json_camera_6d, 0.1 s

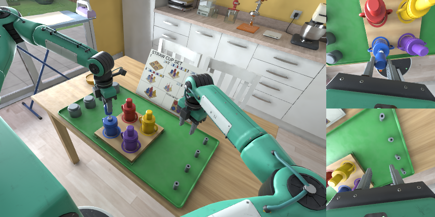R 97 76 707, -10 73 67, 62 57 -53, 48. L -242 -6 756, -10 74 67, 60 58 -55, 30. Base. Camera 721, 10 -73 -67
{"right": {"position": [0.097, 0.076, 0.707], "rotation": [0.775, -0.366, 0.516, 0.624, 0.572, -0.532], "gripper": 0.048}, "left": {"position": [-0.242, -0.006, 0.756], "rotation": [0.790, -0.349, 0.504, 0.605, 0.578, -0.548], "gripper": 0.030}, "base": [0.000, 0.000, 0.000]}

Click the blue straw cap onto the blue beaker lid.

{"right": {"position": [0.097, 0.076, 0.706], "rotation": [0.775, -0.366, 0.515, 0.624, 0.573, -0.532], "gripper": 0.048}, "left": {"position": [-0.239, 0.015, 0.779], "rotation": [0.770, -0.250, 0.587, 0.605, 0.578, -0.548], "gripper": 0.016}, "base": [0.000, 0.000, 0.000]}
